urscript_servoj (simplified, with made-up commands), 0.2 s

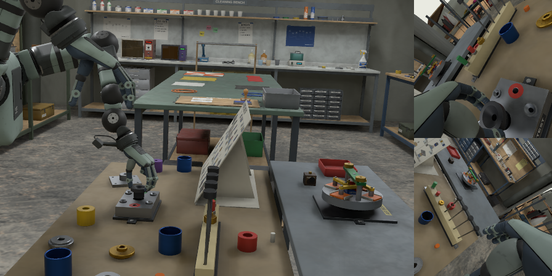R joints 158 -2 -86 113 -75 -27 -23, 339 -448 372, 0 0 -100, 100 0 0, 81, tips 13 -10 103, 18 89 104, 3 90 105, -11 90 102. L joints 111 13 51 115 30 26 -32, 449 -18 72, -1 -4 -100, -82 58 -1, 40, tips 13 -10 105, 20 -63 105, 5 -63 105, -9 -35 48. Torso joints 709. Base. Camera 334 -1346 502, 22 95 -21, 98 -21 4
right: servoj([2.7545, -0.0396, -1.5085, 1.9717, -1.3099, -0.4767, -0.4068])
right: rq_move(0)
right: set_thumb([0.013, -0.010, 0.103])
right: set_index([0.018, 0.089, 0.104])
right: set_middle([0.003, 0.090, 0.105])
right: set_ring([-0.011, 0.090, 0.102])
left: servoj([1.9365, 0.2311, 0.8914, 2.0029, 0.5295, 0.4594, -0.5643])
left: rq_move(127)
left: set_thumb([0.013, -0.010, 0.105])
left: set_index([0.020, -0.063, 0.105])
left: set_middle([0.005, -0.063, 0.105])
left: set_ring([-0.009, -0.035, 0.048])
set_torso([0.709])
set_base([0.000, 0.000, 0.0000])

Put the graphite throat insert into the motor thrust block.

left: servoj([1.9331, 0.2179, 0.8921, 1.9955, 0.5379, 0.4561, -0.5560])
left: rq_move(175)
left: set_thumb([0.014, -0.026, 0.102])
left: set_index([0.019, -0.054, 0.104])
left: set_middle([0.005, -0.055, 0.103])
set_base([0.000, 0.000, -0.0001])
